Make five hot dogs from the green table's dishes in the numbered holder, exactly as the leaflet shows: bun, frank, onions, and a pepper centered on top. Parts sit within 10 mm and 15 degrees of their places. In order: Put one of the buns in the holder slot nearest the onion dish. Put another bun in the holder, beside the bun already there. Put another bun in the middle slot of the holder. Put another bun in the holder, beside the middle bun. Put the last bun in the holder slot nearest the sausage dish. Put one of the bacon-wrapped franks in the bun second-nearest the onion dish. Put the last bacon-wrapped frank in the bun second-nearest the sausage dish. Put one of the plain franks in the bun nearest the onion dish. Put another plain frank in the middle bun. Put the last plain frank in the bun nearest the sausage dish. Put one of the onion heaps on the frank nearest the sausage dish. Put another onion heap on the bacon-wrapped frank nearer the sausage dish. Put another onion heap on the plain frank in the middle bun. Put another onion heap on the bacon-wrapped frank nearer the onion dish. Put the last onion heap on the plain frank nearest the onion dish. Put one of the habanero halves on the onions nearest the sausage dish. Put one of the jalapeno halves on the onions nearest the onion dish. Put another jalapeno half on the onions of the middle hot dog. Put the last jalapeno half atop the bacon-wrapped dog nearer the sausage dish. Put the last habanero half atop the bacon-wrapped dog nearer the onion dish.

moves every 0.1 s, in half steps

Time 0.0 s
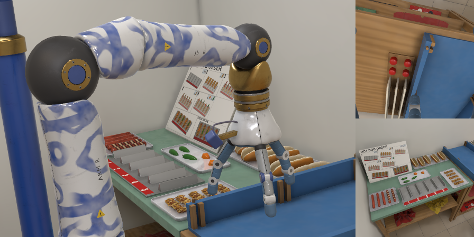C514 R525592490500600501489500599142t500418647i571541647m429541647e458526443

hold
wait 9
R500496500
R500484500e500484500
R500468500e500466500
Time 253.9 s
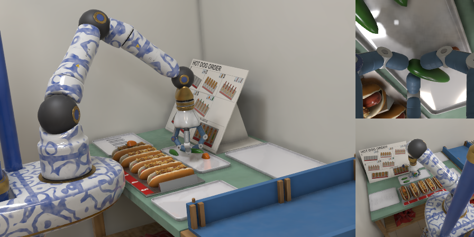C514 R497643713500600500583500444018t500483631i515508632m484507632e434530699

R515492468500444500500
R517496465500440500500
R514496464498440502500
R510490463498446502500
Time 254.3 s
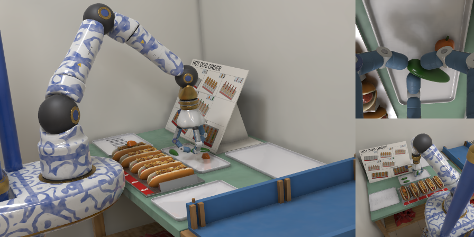C514 R500641706500600500599500485018t500483632i515508632m484507632e439526693

R503480460500452500500
R492468455500464500500
R483458451500474500500
R470460439498480502500
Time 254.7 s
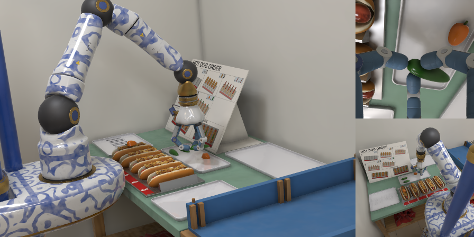C514 R499636698501600500599499511018t500483632i515508632m484507632e438518683

R459466427498482502500
R453476418498482502500e468458442
R449484411498482502500e470462439
R448490407498480502500e473464434
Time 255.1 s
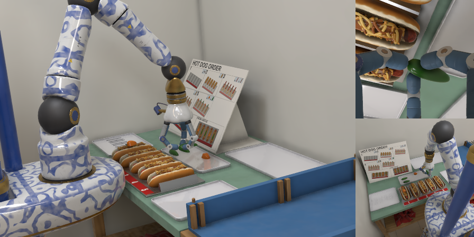C514 R489629680500600500596500528019t500483632i515508632m484507632e432509670

R448490407498480502500
R453492418498482502500
R459494429498486502500
R470496449498490500500
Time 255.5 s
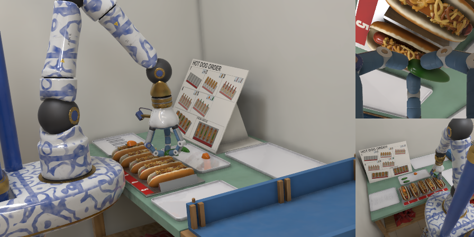C514 R479627662500600501591500541019t500483632i515508632m484507632e427503655

R483496469498494500500
R493498485
R497500495
hold
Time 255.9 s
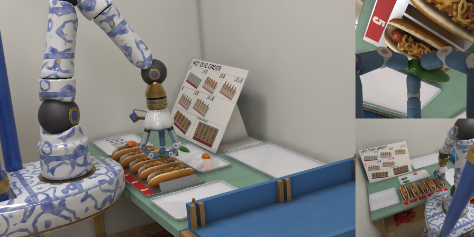C514 R477627657500600500590500544019t500483632i515508632m484507632e425502651

hold
hold
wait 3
R502508500
R503516497500502500500
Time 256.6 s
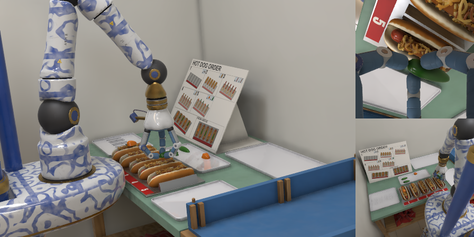C514 R477628657500600500590500544019t500483632i515508632m484507632e425502652

R505526497500504500500
R505532497500504500500
R503532497
R502530498500502500500
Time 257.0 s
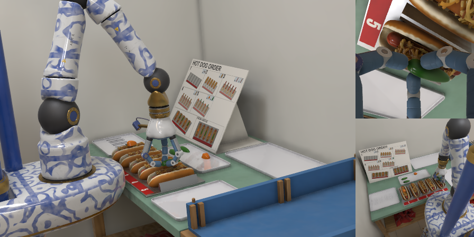C514 R478634657499600499591501541019t500483632i515508632m484507632e431505658

R502520498
R502512500
Rt500497500i501501500m500502500
Rt500492502i505504501m495505501
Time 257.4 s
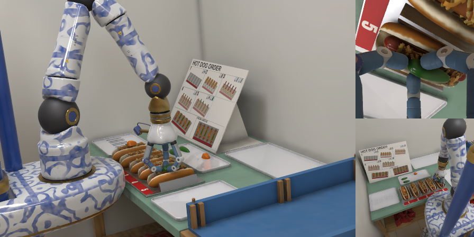C514 R478637657499600499591501541019t500482632i515508632m484507632e434506660

Rt500490501i509506501m492506501
Rt500491501i509506501m491506501
Rt500493501i508505501
Rt500495501m497502500
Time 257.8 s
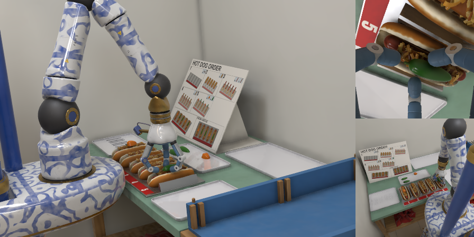C514 R478637657499600500591501541039t500472632i524513632m476514633e434506660

Rt500495502i499500500m502499499
Rt500497501i496498498
Rt500499501m503498499
Ri497498499
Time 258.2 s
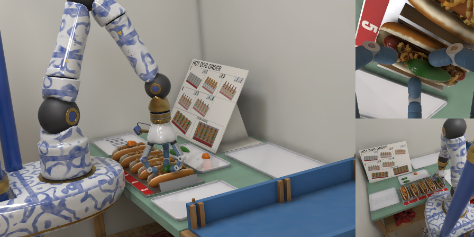C514 R478637657499600500591501541039t500470633i523513631m478513632e434506660

hold
Rt500502500i502501502m498501501
Rt500503500
hold
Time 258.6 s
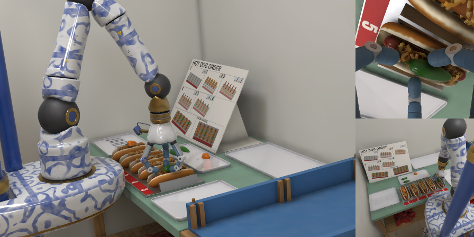C514 R478637657499600500591501541038t500472633i523513632m477513632e434506660

Ri502501501
Rm499501500
Ri502501500
Ri502501500
R500498500i501500500
